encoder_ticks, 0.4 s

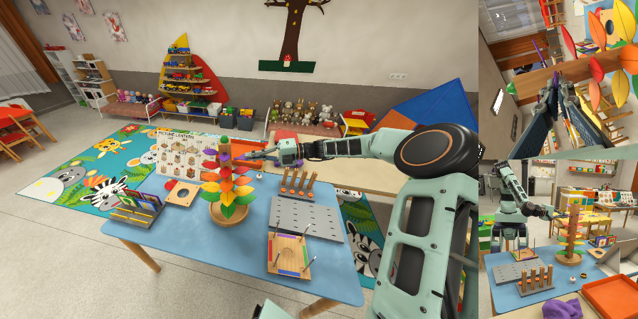R joints 3 50 30 86 58 74 -39, 451 412 379, -42 88 -21, 13 -18 -98, 3. Torso joints 387. Base. Camera -8 180 793, 65 40 -64, 52 -85 0
2077,2614,2387,3030,2709,2889,1606,3,387,0,0,2048

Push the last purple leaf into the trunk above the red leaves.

2066,2613,2393,3044,2717,2868,1599,0,387,0,0,2048
